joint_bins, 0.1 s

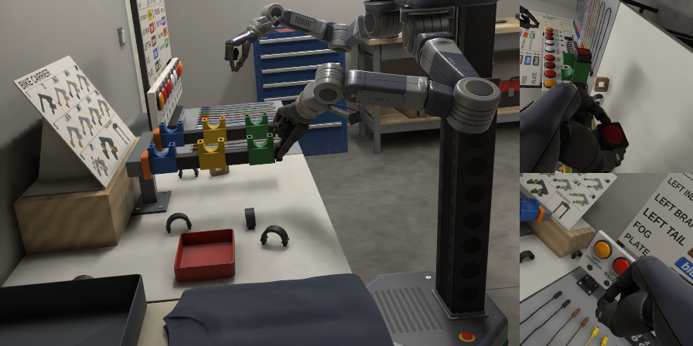R joints 69 77 -68 92 84 -58 -2, 574 -296 276, 24 19 -95, 90 32 30, 0, tips 15 41 123, 17 52 125, 6 44 68, -10 41 60, -21 40 55. L joints 88 66 -84 102 102 -62 -96, 469 297 155, 59 0 -81, -1 100 -1, 21, tips 15 -21 125, 15 -68 125, 6 -45 62, -10 -43 56, -22 -42 50. Torso joints 576. Base. Camera 538 1578 560, -1 -94 -34, -100 4 -8

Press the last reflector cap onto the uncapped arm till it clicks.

128 128 128 128 128 128 128 1 128 128 128 128 128 128 128 128 128 128 128 128 128 128 128 127 128 128 127 128 128 128 19 128 136 130 127 121 130 128 128 128 128 128 128 128 128 128 128 128 128 128
